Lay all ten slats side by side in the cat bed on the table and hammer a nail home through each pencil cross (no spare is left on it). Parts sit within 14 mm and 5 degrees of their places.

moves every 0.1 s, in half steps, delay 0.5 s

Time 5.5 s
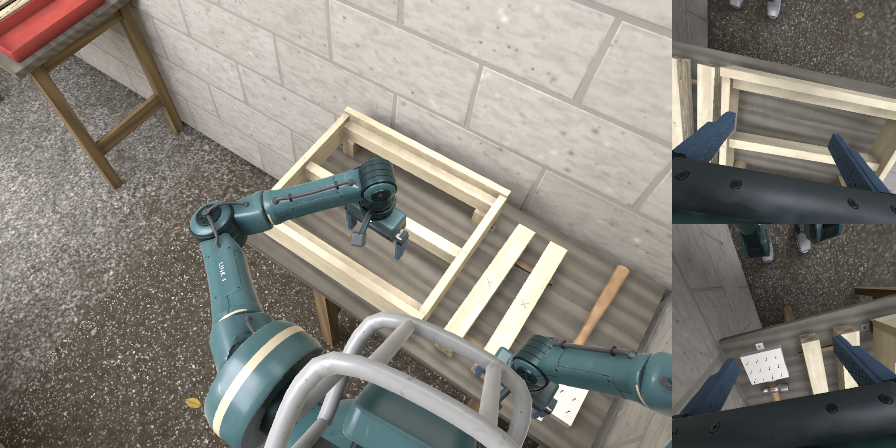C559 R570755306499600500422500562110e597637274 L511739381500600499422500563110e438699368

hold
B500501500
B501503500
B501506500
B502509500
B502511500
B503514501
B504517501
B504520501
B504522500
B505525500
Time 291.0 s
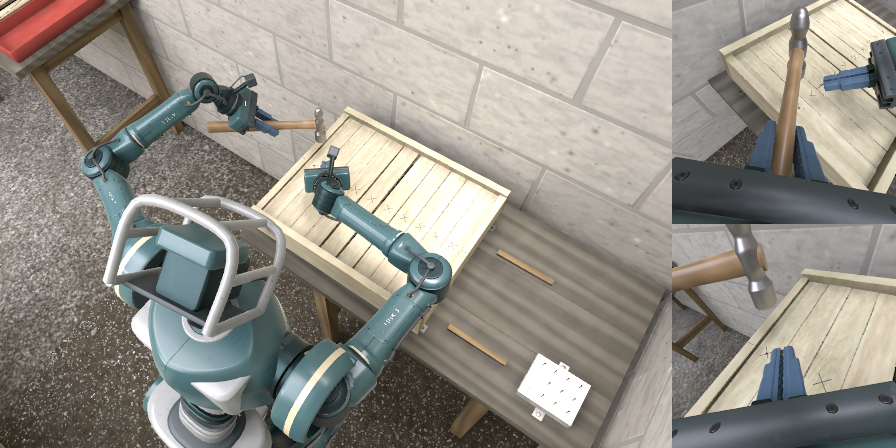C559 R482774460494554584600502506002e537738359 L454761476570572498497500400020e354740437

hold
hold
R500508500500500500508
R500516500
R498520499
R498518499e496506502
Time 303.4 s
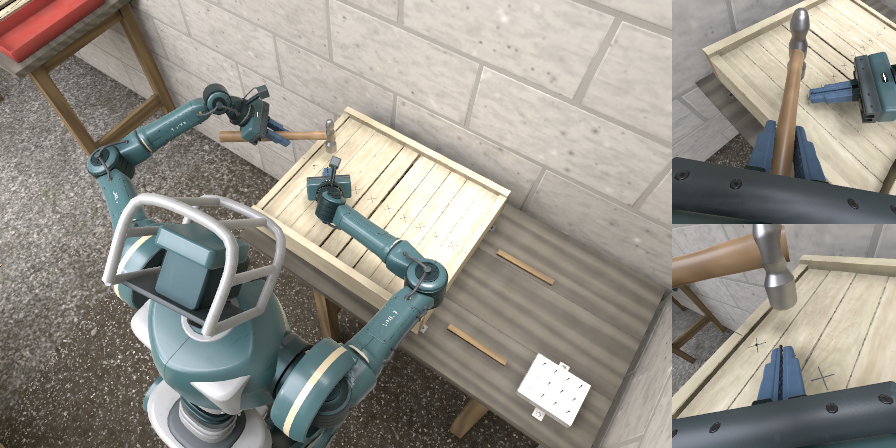C559 R482784462494551586600502506002e536745359 L458766474570571498497500400020e355741437

R500508500
R500510500
R500510500500500500500
hold
hold
L501492463521500496500
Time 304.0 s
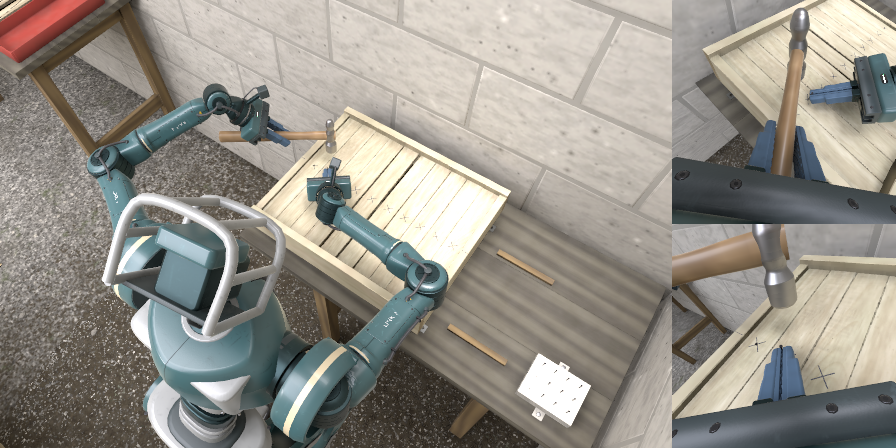C559 R482785462494551586600502506001e536746359 L458765474570571498497500400020e355741437

L502488431537500497500
L500494439528502496500
L493512477509502496500
L482546503
L473562507
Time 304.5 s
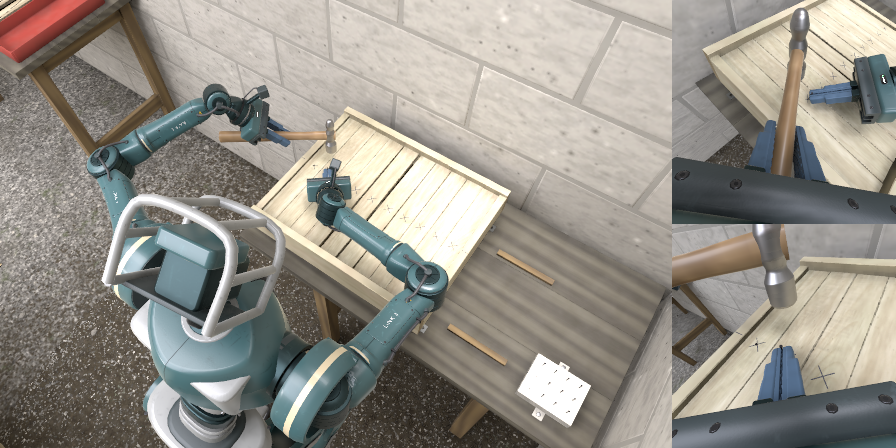C559 R482785462493550587600502506001e536747359 L458765472570571502497506400020e353740436

L485530502
L502482497
L519452495501500503500
L524452498
L501504505
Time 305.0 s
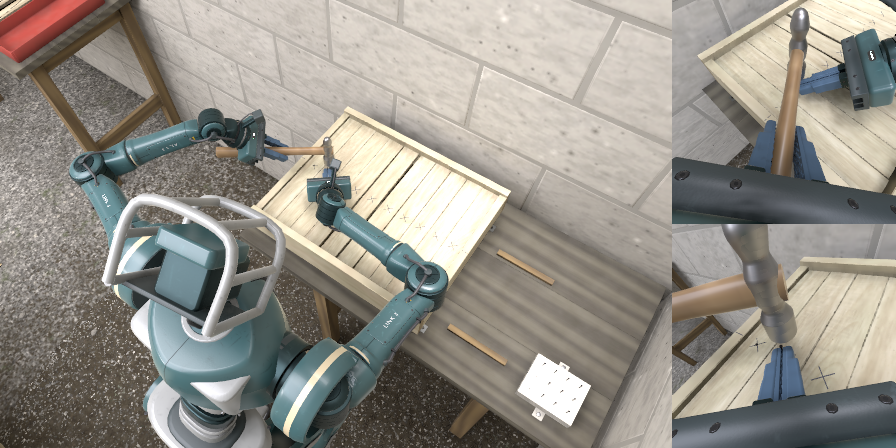C559 R482785462494550587600502506001e536747359 L455772464571569510497518402020e345739431

L474560508
L477542503
L500486496
L518454494
L518458497
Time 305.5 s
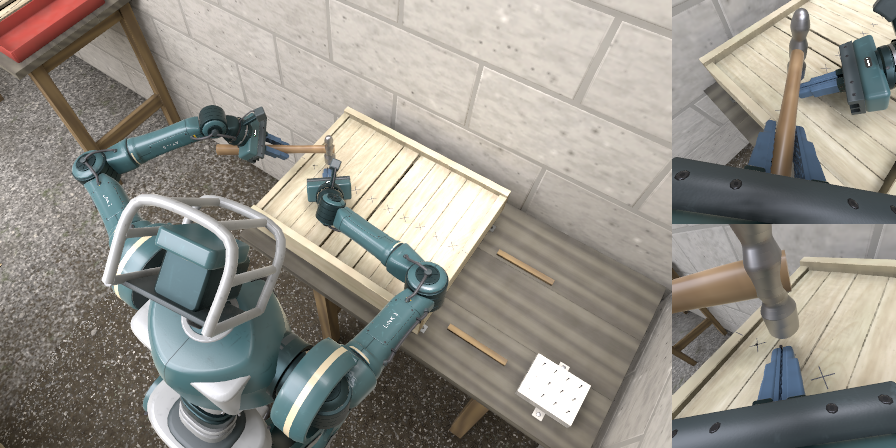C559 R482785462493549587600502506001e536747359 L457767464570570511497518402020e348739433

L500508504
L479556508
L482536503
L500482496
L518446494e517488515
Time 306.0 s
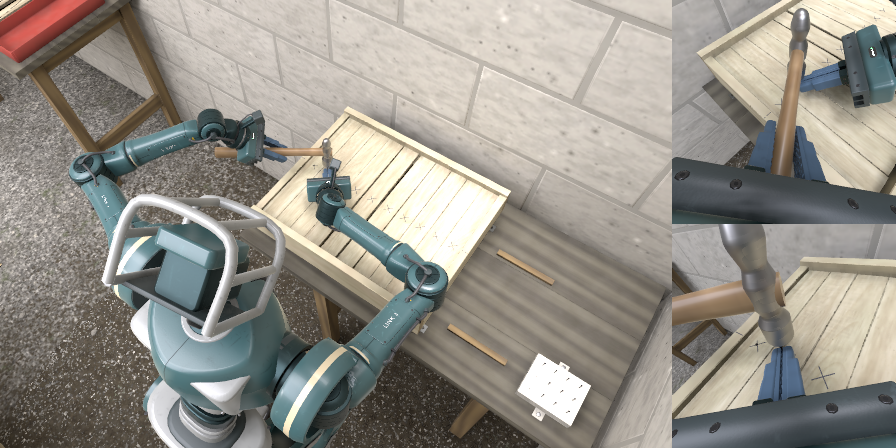C559 R482785462494550587600502506001e536747359 L456767464570571511497518402020e348739433

L520446498
L501502503
L478564505
L482546503
L502488504497500498500
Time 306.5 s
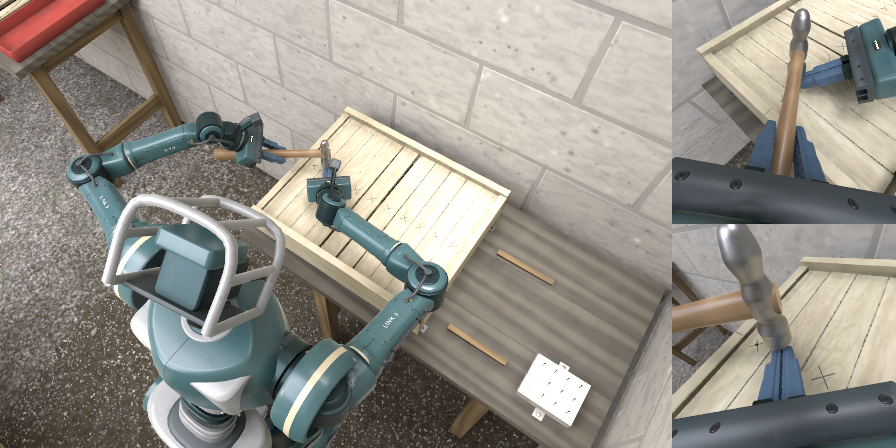C559 R482785462494550587600502506001e536747359 L455769464570571511497518402020e347739432

L519458535480500502500
L522454567465500500500
L518466555473500495500
L506486520490498497500
L502496501499498497500
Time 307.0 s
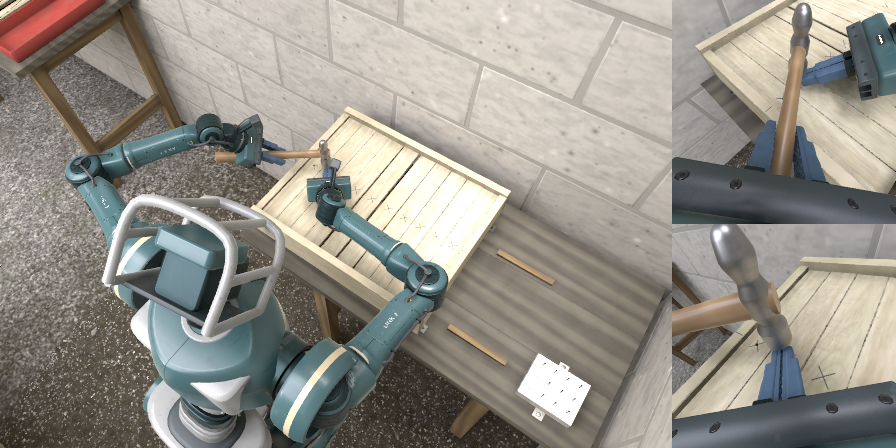C559 R482785462494550587600502506001e536747359 L454771465571570510497517402020e346739431

hold
hold
hold
L500492465521500496500
L503486434537500497500
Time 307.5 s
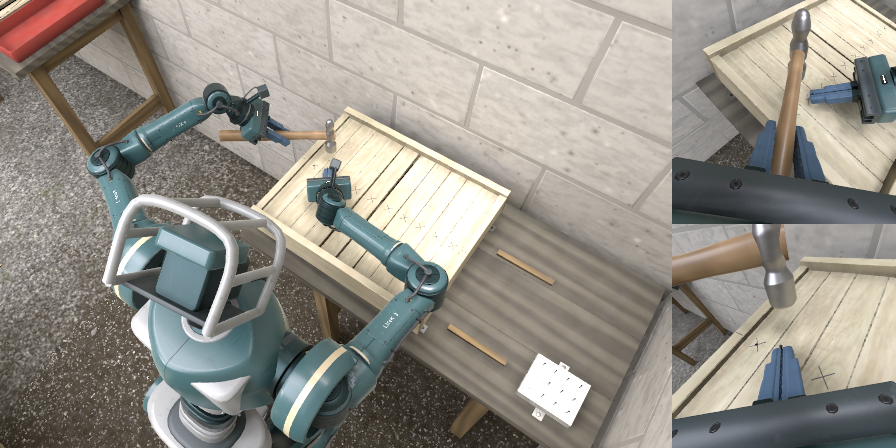C559 R482785462494550587600502506001e536747359 L458765474570571498497500400020e356741438

L505476442528502496500
L501482479509502496500
L483536501
L466586503
L476558502
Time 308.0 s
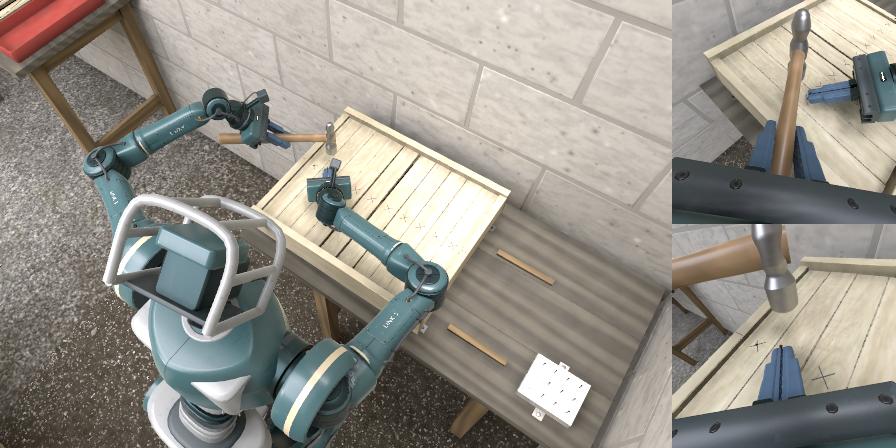C559 R482785462494550587600502506001e536747359 L458764467570571508498514401020e351739435

L503484499
L524432498
L531420500
L504496500
L470584503
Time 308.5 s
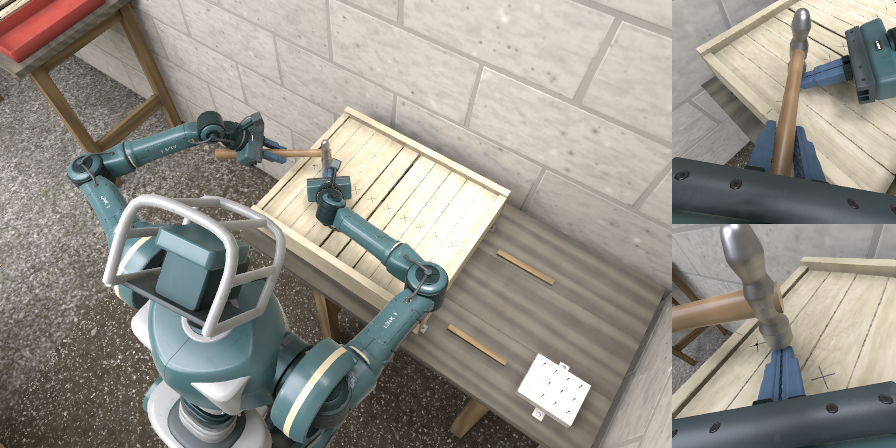C559 R482785462494550587600502506001e536747359 L454773465572569511497518402020e345740430

L471570501
L500490500501500498500
L527424498501500503500e532488524
L535408500e541488529
L504494500e498498499
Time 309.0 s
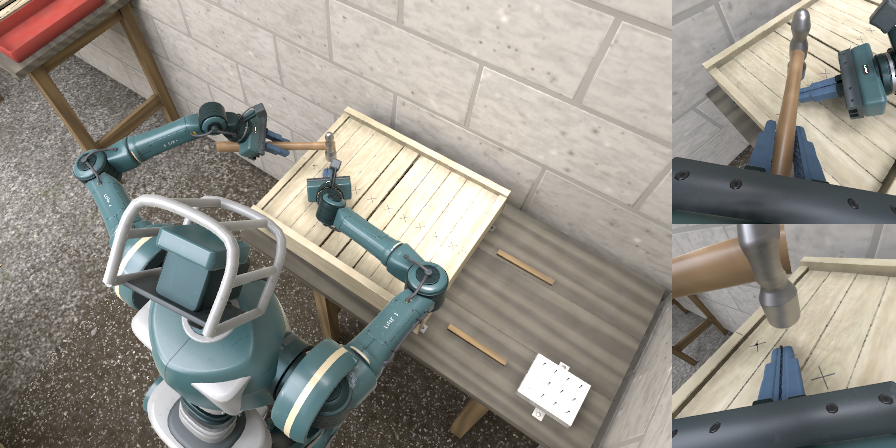C559 R482785462494550587600502506001e536747359 L455771465571570510497518402020e346740432

L466596503e458504470
L467580501e464502474
L496498507497500498500e503502499
L518460536480500502500e542506530
L523456566465500500500
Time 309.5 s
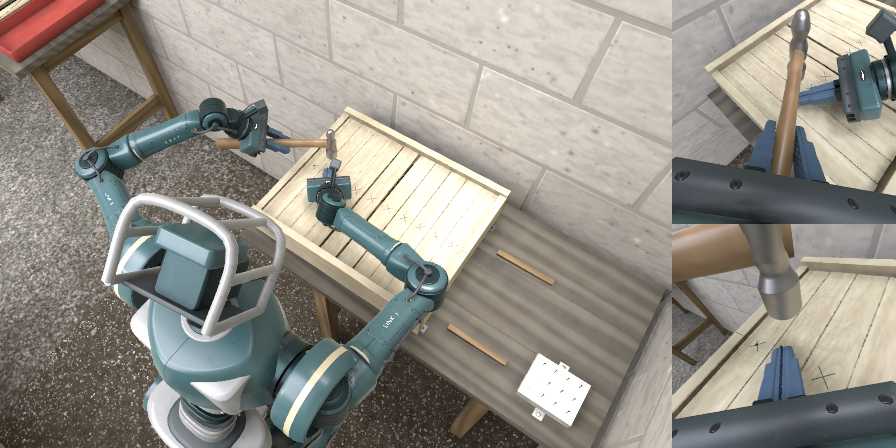C559 R482785462493549587600503506001e536747359 L458762464570570511497519402020e350739434

L517468553473500495500
hold
L499498502499498497500
hold
hold
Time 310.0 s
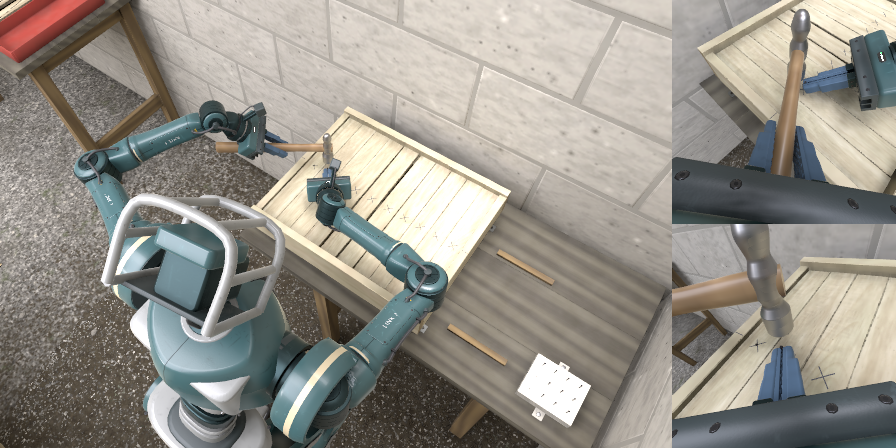C559 R482785462494549587600502506001e536747359 L457767472569572501496505400020e354740436

R498506499
R498502499498500499515
R498500499 L500496500500500496500
R500498500498500499500
hold
R500500496
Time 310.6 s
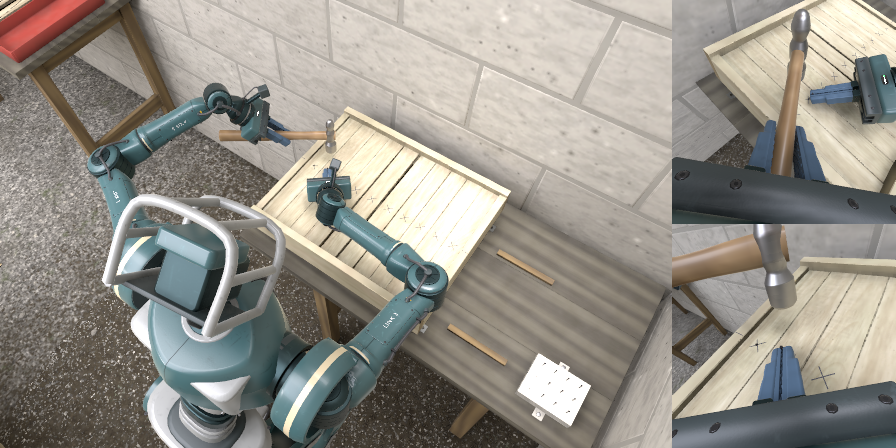C559 R482785462494550587600502506001e536747359 L458766474570572498497500400020e356740438

R500496484e509492494
R502490471e518490485
R504478455503500499500e525492478
R505472445e532490470
R505470445504500498500e529490471
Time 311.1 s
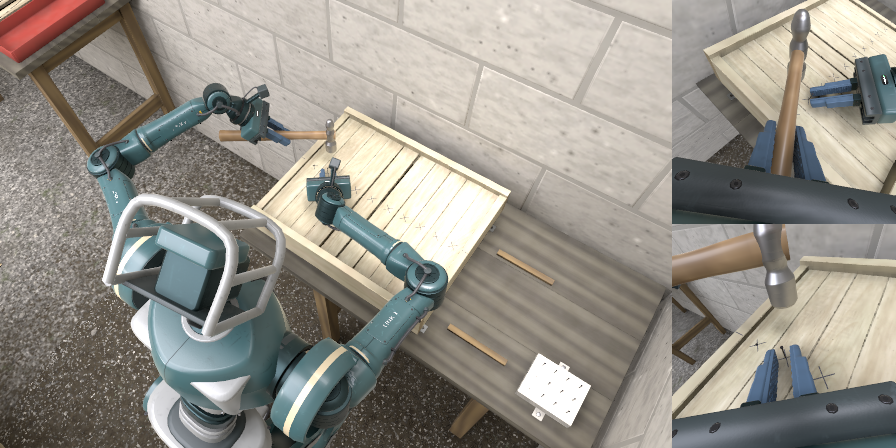C559 R482785462494551586600502506016e536746359 L458765474570571498497500400020e356740438

R504474451e524490475
R502484471501500498500e514494485
Re506496494
R501500498
hold
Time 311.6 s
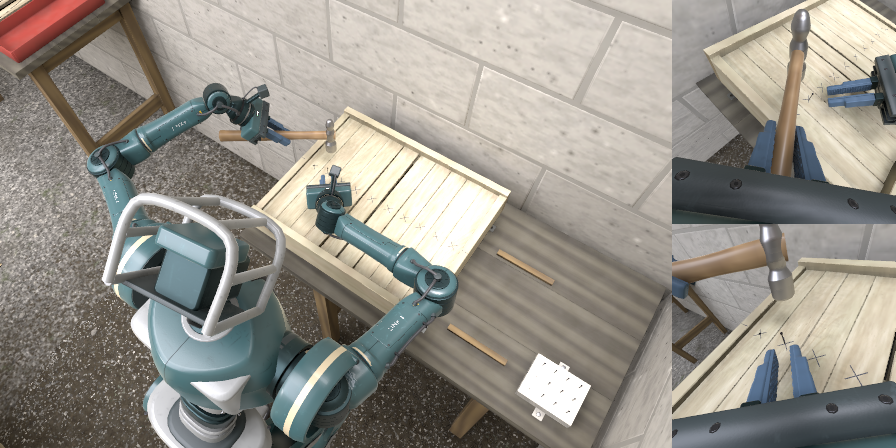C559 R483780451494549587600501506016e543743353 L458765474570571498497500400020e356740438

L501496491504500498500
L502494450518500497500
L507486408534500495500
L521440412528504484500
L528406449512506477500
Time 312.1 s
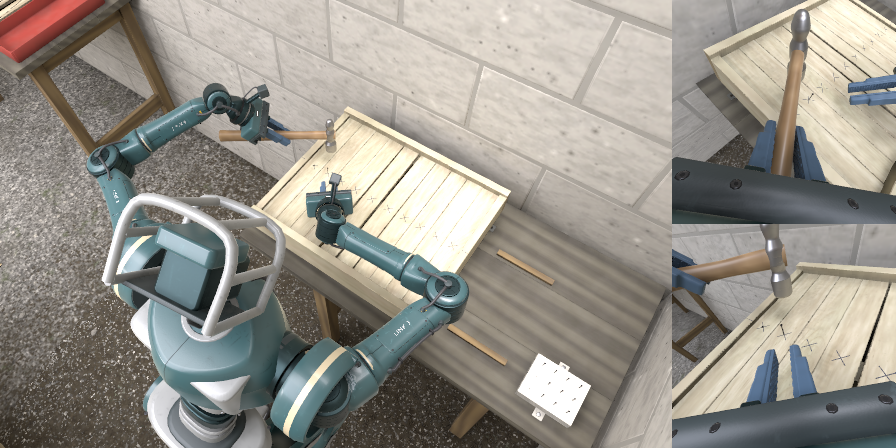C559 R484777446495549587600500506016e544742351 L458766474570571498497500400020e356740438

L493504500502498508500
L445640530500490547500
L448634527498494534500
L488526504499502490500
L507472492500504477500
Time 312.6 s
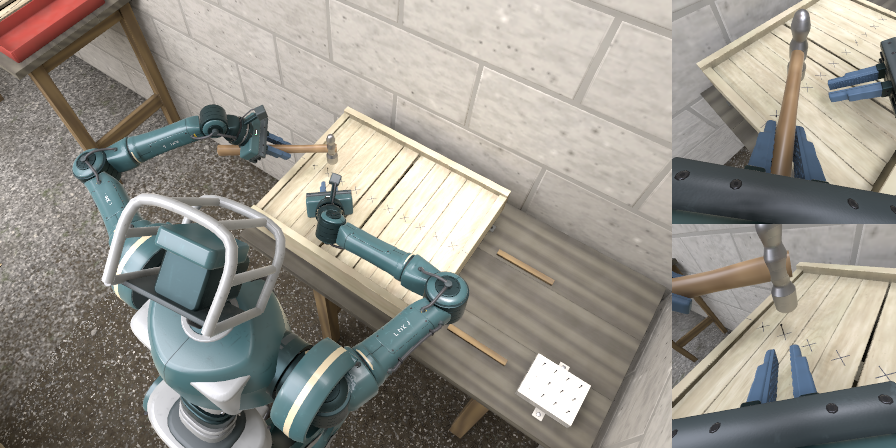C559 R484777446495549587600500506016e545742351 L460758459574566510497519402020e349737434

L517458492501504479500
L534414483499506478500
L548372475499506474500
L505480496500498507500
L448630527502490546500e513506506
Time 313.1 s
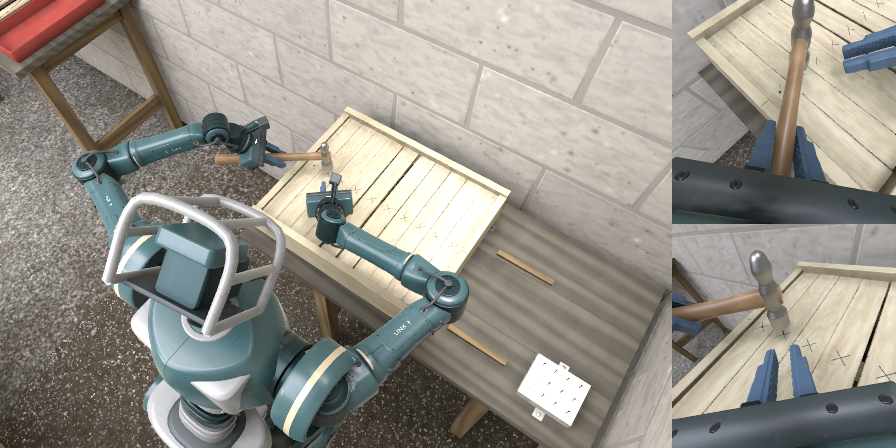C559 R484777446495549587600500506016e544742351 L454772462567573512497518402021e346739432

R499502502 L447634529500492535500e494508494
L488528504501502491500e479496485
L507474492499504478500
L513464498497502482500
L516470540482502491500
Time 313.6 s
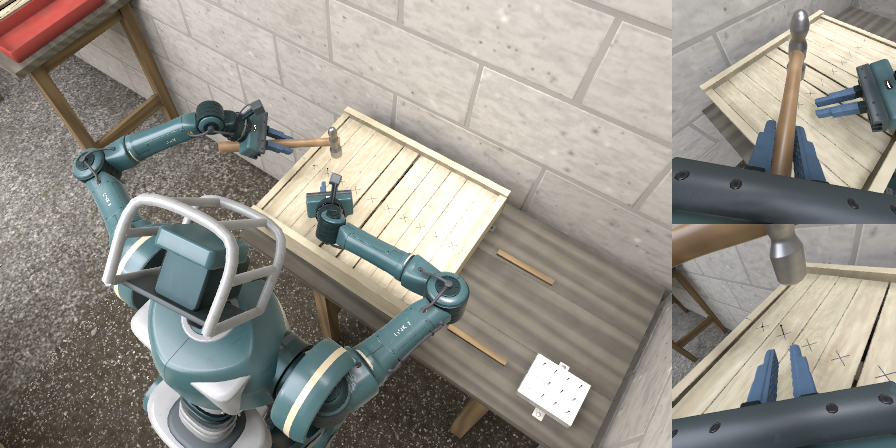C559 R484777446495549587600500506016e544742351 L458762460569572511496518402020e350739434

L517468583466500494500
L514476574470500496500
L505488531
hold
L498494499
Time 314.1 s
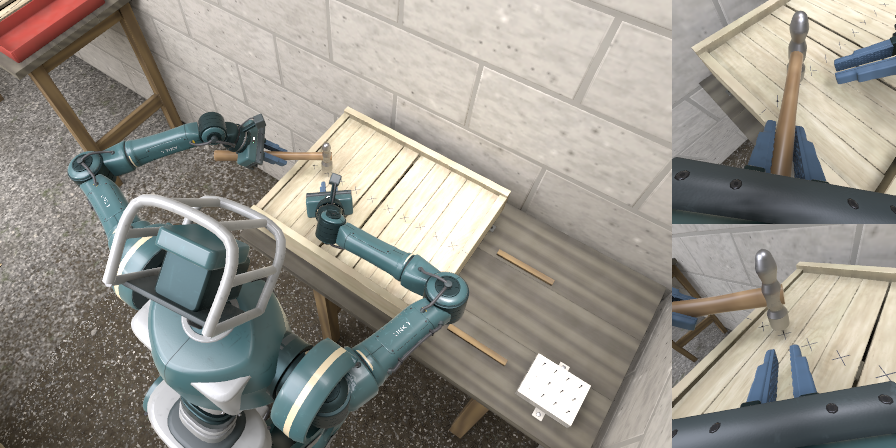C559 R484777446495549587600500506016e544743351 L456769463570571509497516401020e349739433

L500496496
L502496462500500496500
L506488421500500493500
L523430427500500481500
L541370467499500471500
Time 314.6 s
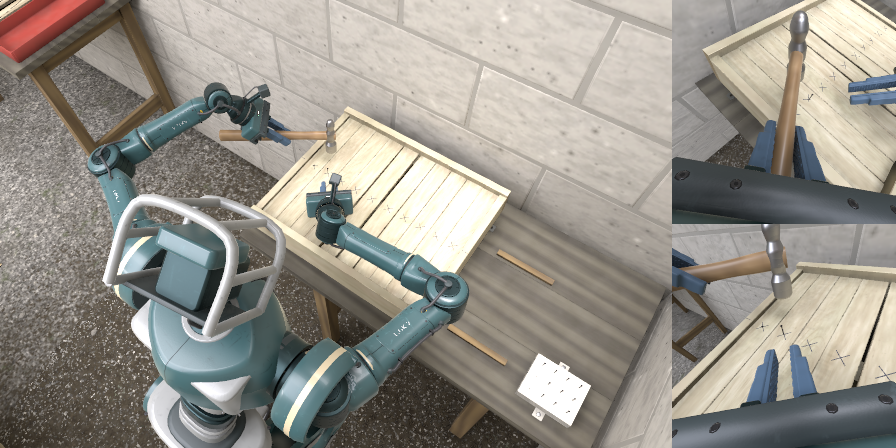C559 R484777446495549587600500506016e544743351 L458766474570571497496500400020e356740438

L500494496499500509500
L430690504501500568500
L429684501
L484522500500500507500
L515442498500500477500
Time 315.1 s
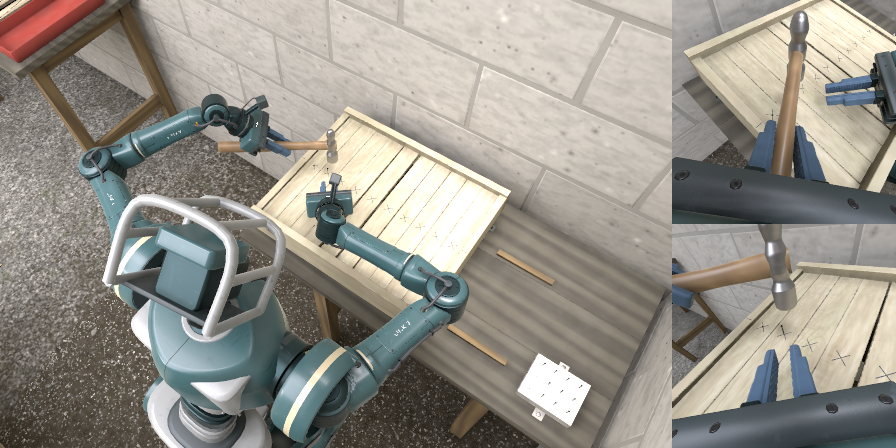C559 R483777446495549587600500506016e544743351 L461756462575566498497500400020e353738436

L517452499500502469500
L513466501498502476500
L516454500499500478500
L534406497501500472500e510484506
L549370497501500468500e519480514
